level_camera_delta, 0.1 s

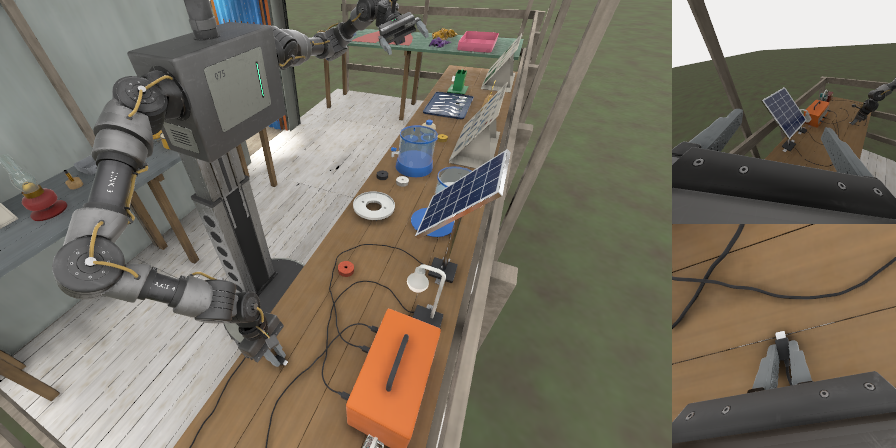R -193 840 378, 30 94 -16, -48 0 -88, 16. L 214 265 1121, 21 19 -96, -94 32 -14, 110. Camera 1635, -3 68 73, 100 4 0

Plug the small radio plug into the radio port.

R503494499500500500484 L500500500
